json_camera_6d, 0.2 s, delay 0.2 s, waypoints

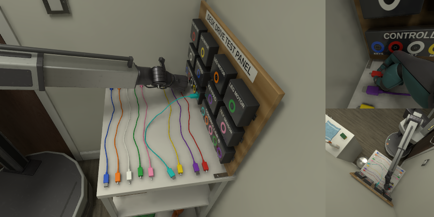R 80 -136 1006, -6 3 100, 100 4 6, 0, tips 16 35 122, 16 63 122, 6 33 79, -8 29 72, -16 30 62. Base. Camera 644, 2 -69 -72
{"arm": {"position": [0.080, -0.136, 1.006], "rotation": [0.042, -0.999, 0.030, 0.998, 0.044, 0.055], "gripper": 0.000, "thumb": [0.016, 0.035, 0.122], "index": [0.016, 0.063, 0.122], "middle": [0.006, 0.033, 0.079], "ring": [-0.008, 0.029, 0.072], "little": [-0.016, 0.030, 0.062]}, "base": [0.000, 0.000, 0.000]}

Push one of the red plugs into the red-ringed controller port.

{"arm": {"position": [0.075, -0.145, 0.988], "rotation": [0.042, -0.999, 0.030, 0.997, 0.044, 0.056], "gripper": 0.000, "thumb": [0.016, 0.043, 0.119], "index": [0.017, 0.056, 0.120], "middle": [0.006, 0.032, 0.074], "ring": [-0.008, 0.029, 0.066], "little": [-0.016, 0.031, 0.059]}, "base": [0.000, 0.001, 0.000]}
